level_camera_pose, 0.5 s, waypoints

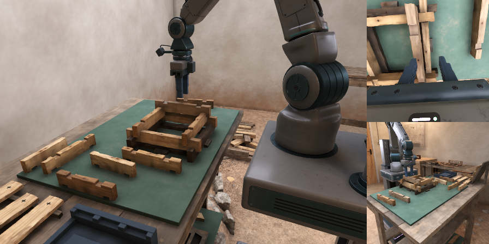R -7 268 890, 0 100 -1, 36 1 93, 44. Base. Camera 423, -1 40 92, 100 2 0
R498567473500600499536501593044 B500500500

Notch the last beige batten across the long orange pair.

R499571502500600499529501596044
